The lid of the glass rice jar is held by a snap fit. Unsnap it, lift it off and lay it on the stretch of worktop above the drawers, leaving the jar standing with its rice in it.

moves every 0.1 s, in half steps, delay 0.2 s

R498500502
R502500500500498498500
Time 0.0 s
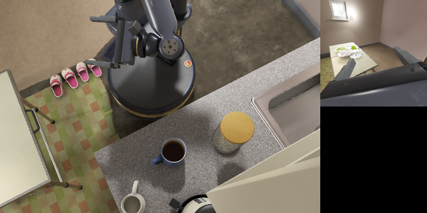C571 R444668357401506515512466593110e475622416

R510502498500494498500
R524504492501490494500
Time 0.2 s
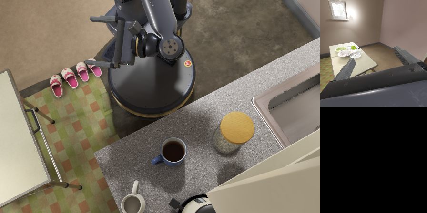C571 R444668356401507515511466593110e476622416

R537508483501484492500
R550512477502476488500
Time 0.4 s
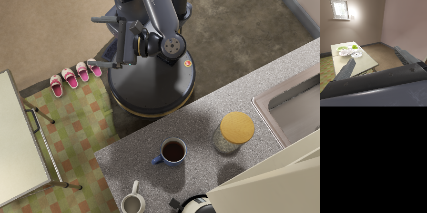C571 R447669355401508511507465594110e476622416

R561514473504472486500
R567514470504470484500
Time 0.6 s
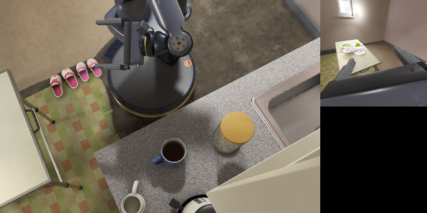C571 R452670353401512502498464593110e478622417

R572516469505468483500
R571516471502468484500
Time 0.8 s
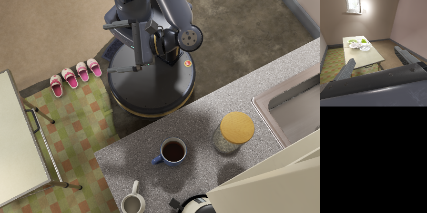C571 R460672349402518492486463592110e479622418

R569516470502468484500
R572518469504468484500
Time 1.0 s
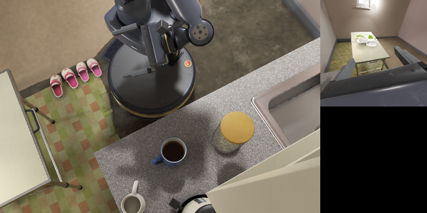C571 R470674345406525478469464588110e481622419

R574516469505468483500
R574516469503468482500
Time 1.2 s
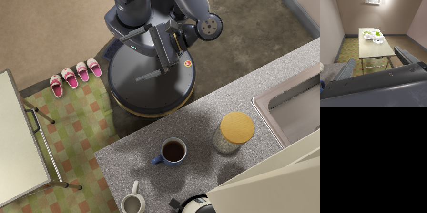C571 R476676342409530470460464584110e482622420

R571514471502468484500
R573516471504468484500
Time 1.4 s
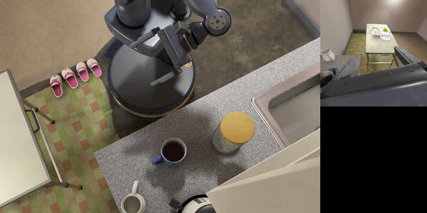C571 R484677339416536460448466578110e484622421

R575516471502468484500
R576516469502468484500
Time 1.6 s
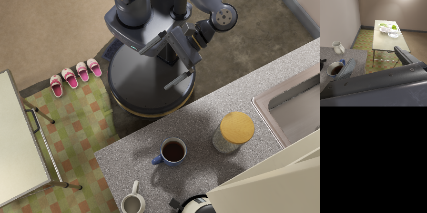C571 R492679335423541451437468571110e485622421

R575514471505468483500
R575514471505466483500
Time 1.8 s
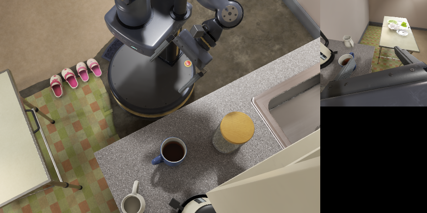C571 R501681332432546443428471563110e486622421

R575514471502466484500
R575514473502468484500
